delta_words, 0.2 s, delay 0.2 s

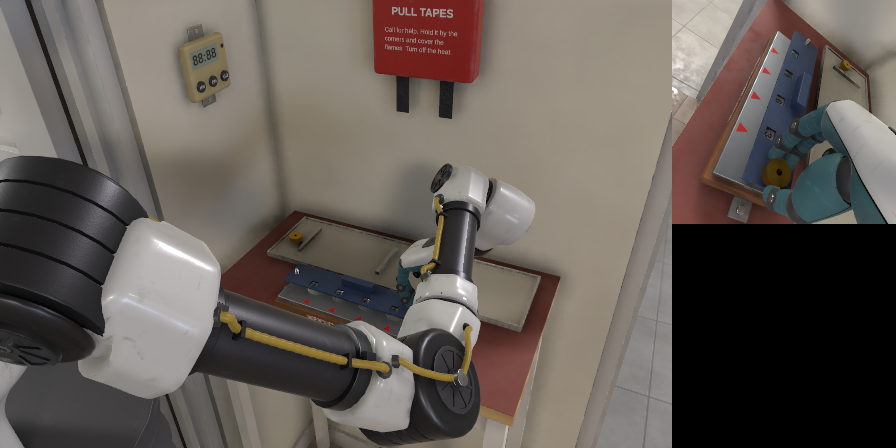R 104 594 666, 1 100 0, -81 1 58, 21, tips 15 28 125, 25 65 126, 7 64 127, -10 41 66, -21 39 60. Base. Camera 1525, -4 54 84, 100 6 0

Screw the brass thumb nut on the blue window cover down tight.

R left 1 near 2 cw 43 close 16t503517494i498490496m499491495r500500498l500500498 B500500500
